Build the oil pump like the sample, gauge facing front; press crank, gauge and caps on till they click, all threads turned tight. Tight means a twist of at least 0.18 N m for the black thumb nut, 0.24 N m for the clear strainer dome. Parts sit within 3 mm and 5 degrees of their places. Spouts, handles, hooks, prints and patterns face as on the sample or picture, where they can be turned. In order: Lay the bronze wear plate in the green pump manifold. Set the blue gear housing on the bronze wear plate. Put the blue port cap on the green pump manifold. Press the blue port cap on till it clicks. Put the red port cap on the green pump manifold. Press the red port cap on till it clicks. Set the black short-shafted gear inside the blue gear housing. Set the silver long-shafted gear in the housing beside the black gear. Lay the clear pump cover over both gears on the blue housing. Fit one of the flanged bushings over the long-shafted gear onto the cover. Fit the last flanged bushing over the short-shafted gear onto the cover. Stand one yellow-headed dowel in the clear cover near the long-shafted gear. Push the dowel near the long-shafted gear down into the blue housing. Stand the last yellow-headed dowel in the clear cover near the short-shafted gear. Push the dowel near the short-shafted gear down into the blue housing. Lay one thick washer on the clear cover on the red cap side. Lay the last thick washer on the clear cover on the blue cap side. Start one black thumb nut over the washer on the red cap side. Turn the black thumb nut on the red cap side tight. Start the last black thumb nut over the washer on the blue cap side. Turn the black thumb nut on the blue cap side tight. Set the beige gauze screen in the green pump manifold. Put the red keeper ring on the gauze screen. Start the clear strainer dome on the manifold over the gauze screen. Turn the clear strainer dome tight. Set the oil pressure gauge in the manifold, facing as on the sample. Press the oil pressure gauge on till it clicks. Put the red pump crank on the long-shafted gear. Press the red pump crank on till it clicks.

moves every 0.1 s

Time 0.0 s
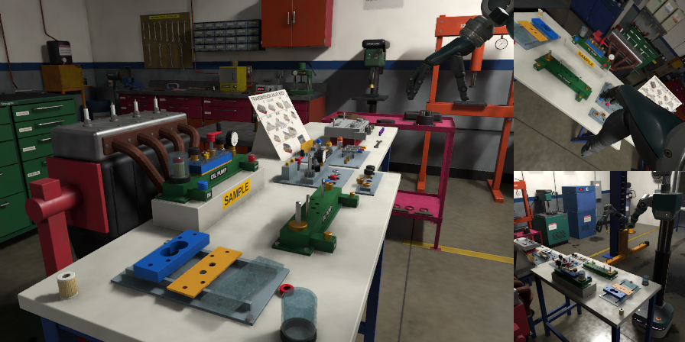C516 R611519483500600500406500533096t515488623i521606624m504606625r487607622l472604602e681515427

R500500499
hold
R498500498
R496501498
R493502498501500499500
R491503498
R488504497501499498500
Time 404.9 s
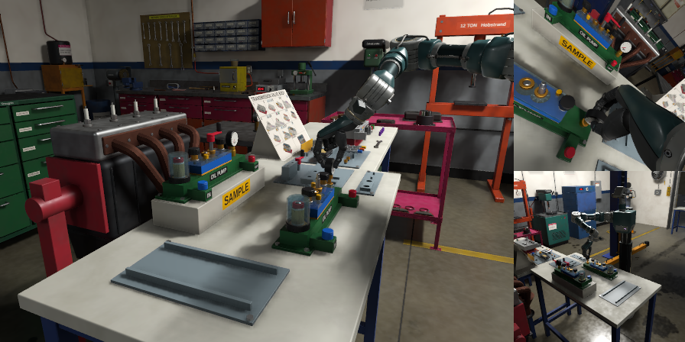C516 R551567503500600500410500543015t515532624i524562625m507562625r490543556l478541551e619493558

R501506498
R501508498
R501506499
R501503499
hold
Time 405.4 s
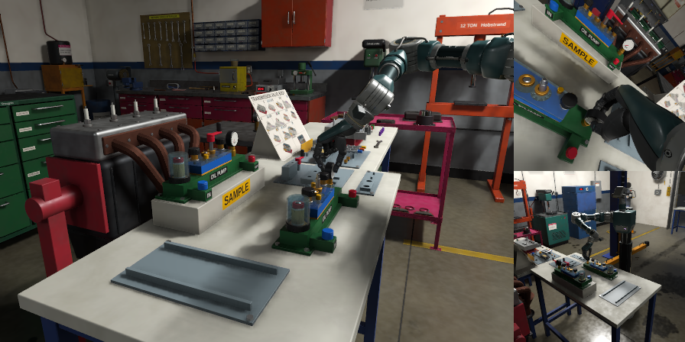C516 R551570503500600500410500543015t515532624i524562625m507562625r490543556l478541551e618495557

hold
R501499499t500508498i500496499m499496498
Rt500503500i500499500m500499500
Rt500499500i500501500m500501500
Rt500499500i500501500m500501500
R501499499t500498500i500502500m500502500
R501497499t500498500i500502500m500502500
R501493499t500497500i500503500m500503500
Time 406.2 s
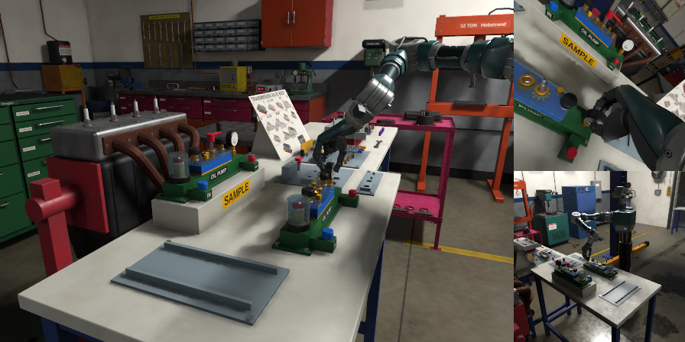C516 R552569503500600500410500543020t515530625i524565626m506565625r490543556l478541551e618495557

R501489499r500499502l500499502
R501486499r500498506l500499503
R501485498r500499504l500499503
R501487498501500501500r500498504l501499505
R501491498501500502500r500499505
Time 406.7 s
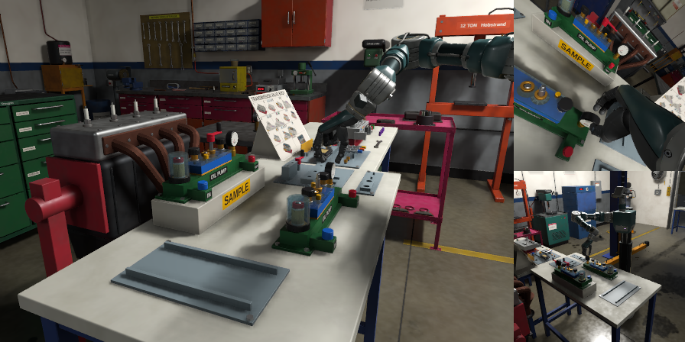C516 R552563503499600501410499543025t515527625i524567626m506567625r490540561l479540556e619492558

R502496498501500502500l500500503
R502498498501500502500l500500502
Rr500500502
R501500499
Rl500499501
hold
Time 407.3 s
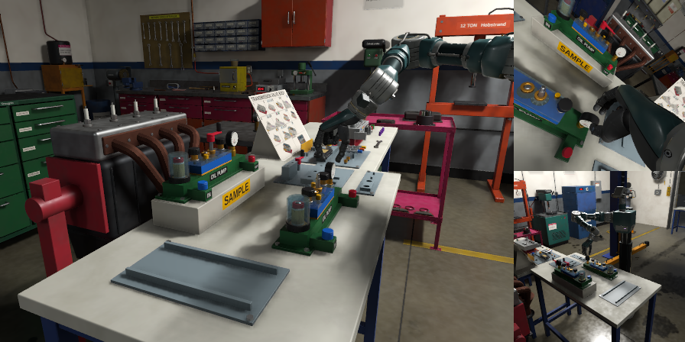C516 R552562502497600502410497543025t515527625i524567626m506567625r490540566l478539559e620492558

Rt500504500i500496500m500497500
Rt500506500i500494500m500495500
Ri500494500m500495500
Rt500505500i500494500m500495500
Rt500505500i500494500m500495500
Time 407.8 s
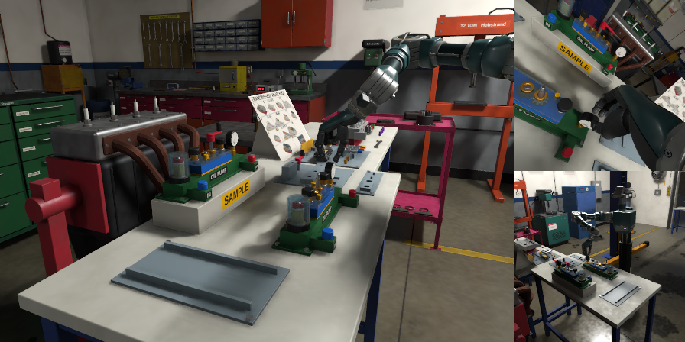C516 R552562502497600502410497543011t515534625i524559626m506561626r490540566l478539560e620492558

Rt500505500i500494500m500495500
Rt500505500i500494500m500494500
Rt500505500i500494500m500494500
Rt500505500m500494500
R501502499t500504499i499496499m500498499
